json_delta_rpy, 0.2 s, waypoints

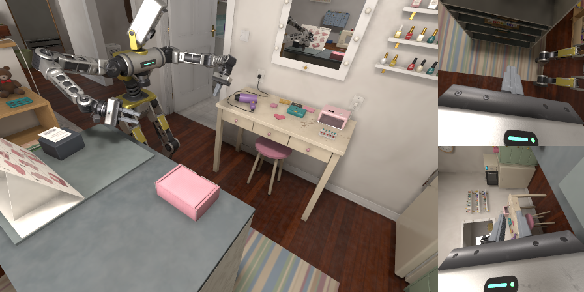R 474 -395 171, 79 56 -26, -5 -36 -93, 24. L 536 120 137, -4 -57 -82, -100 8 -1, 0. Base. Camera 1214 -904 670, -42 69 -60, 82 56 7

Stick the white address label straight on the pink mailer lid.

{"right": {"position": {"x": 0.5, "y": 0.0, "z": -0.3}}, "left": {"position": {"x": 0.2, "y": 0.2, "z": -0.2}, "rotation": {"roll": 0.0, "pitch": 0.1, "yaw": 0.0}}, "base": {"forward": -12.6, "left": 0.0, "turn_left": 0.0}}
